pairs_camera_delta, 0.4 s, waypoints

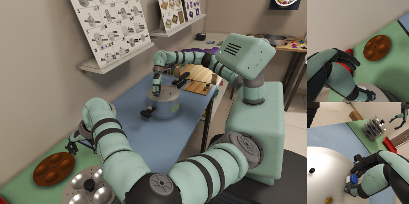R 26 -52 1016, 6 83 55, -38 53 -76, 24, tips 14 19 105, 21 55 106, 6 57 106. L -235 169 609, 5 83 56, 99 1 -10, 59, tips 12 -4 104, 18 -75 105, 3 -76 105. Base. Camera 685, -5 -83 -56

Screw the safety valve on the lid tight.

R: position x=+0 y=-5 z=-3 rotation rx=-0.9 ry=-13.0 rz=-8.9 grip=+9 thumb thumb_x=-1 thumb_y=-3 thumb_z=+0 index index_x=-1 index_y=+7 index_z=-1 middle middle_x=+0 middle_y=+5 middle_z=+0 | L: position x=+0 y=+0 z=+0 rotation rx=+0.3 ry=+0.4 rz=+0.6 grip=+1 thumb thumb_x=+0 thumb_y=+0 thumb_z=+0 index index_x=+0 index_y=+1 index_z=+0 middle middle_x=+0 middle_y=+0 middle_z=+0 | base forward=+1 left=+1 turn_left=+0.0
